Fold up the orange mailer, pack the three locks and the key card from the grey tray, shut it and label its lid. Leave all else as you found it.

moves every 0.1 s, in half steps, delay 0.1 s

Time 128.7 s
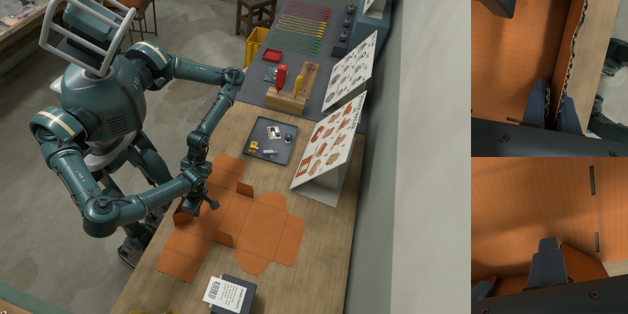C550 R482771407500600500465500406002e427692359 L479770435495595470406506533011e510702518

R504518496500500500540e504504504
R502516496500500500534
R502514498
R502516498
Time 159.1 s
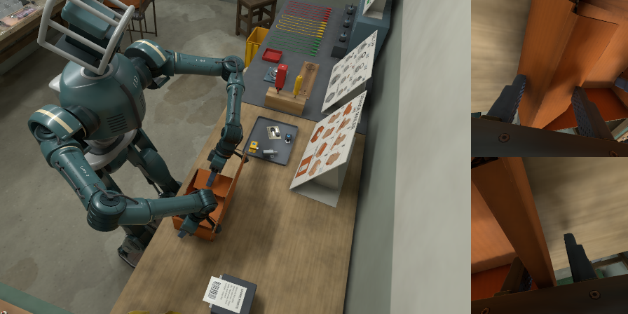C550 R470772391459591499473487405036e431690362 L494761439468590470479462410057e511696527

L470562528551516512490
L469570536553518510500
R504504498500500500500 L504504498500500500490
L504504498494498500490
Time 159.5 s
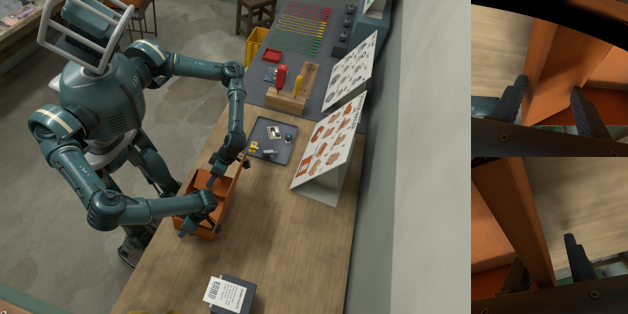C550 R470772391459591499473487405036e431690362 L493760439461592493475482405053e511695516

L502506496500500500490
L496508500510502499490
L496508500506502500490
L498506500504502500490
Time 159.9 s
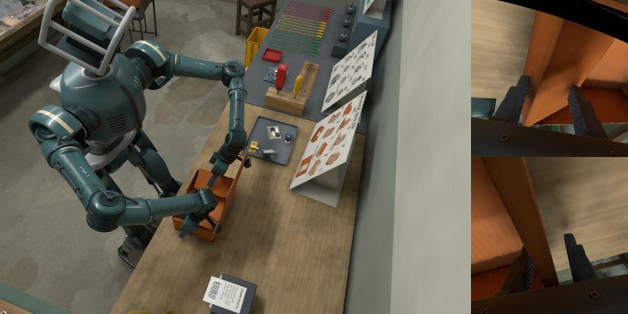C550 R470772390461592499472487405036e430689362 L494760439462591488477477405048e511695519

hold
L500502500
hold
L500502500
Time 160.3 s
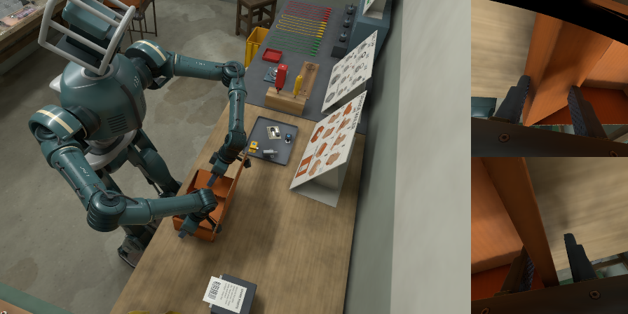C550 R470772390460592499472487405036e430689362 L494760439462592489477478405047e511695518

R498506500502500504500 L500504500502502500510
R494514502505500508500 L500506500504502500500
R488526505507498516500 L502508500504502500497
R486530505507498516500 L504512504504502500489
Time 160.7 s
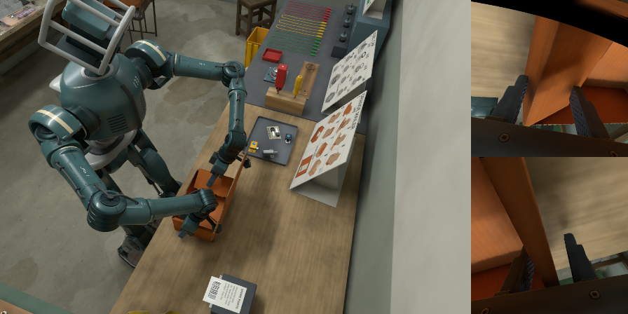C550 R470772390460592499472487405036e431690362 L494760439461591489475478406052e511695518

L505516510506502500483
R486530503505498514500 L507522514508502499500
R486528503 L507518512508502497486
L507516510510504497500
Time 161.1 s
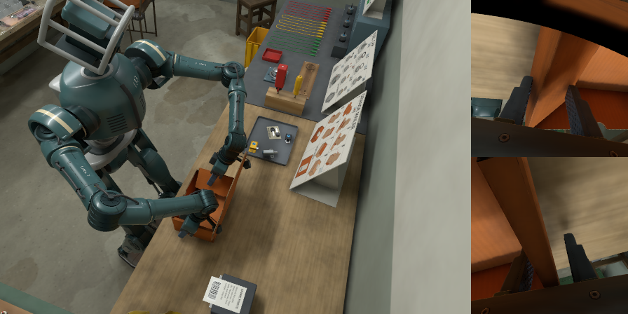C550 R470772391459591500473488405036e431690362 L494762441461592493474482405040e511696517

L504514506510504497495
L502512502510504497500
L500514502510502497500
L500516502510502499500
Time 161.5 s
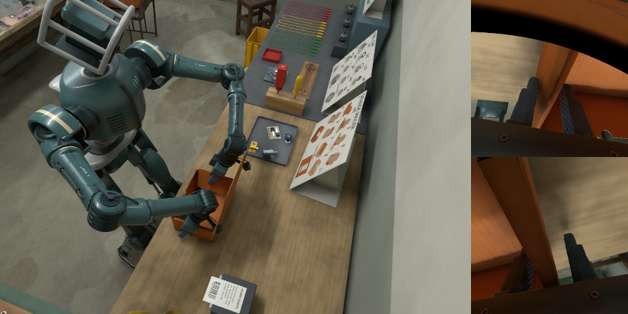C550 R470772391459591500473488405036e431690362 L494764442463593499471488405028e511696515

L498516500508502501497
L498514500506502502500
hold
hold
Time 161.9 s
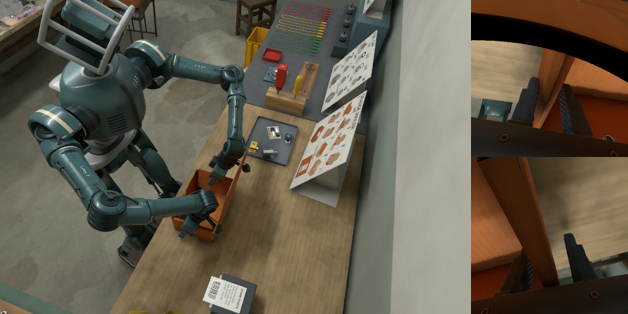C550 R470772391459591500473488405036e431690362 L494764442464593504470493405026e510696512

hold
hold
hold
hold
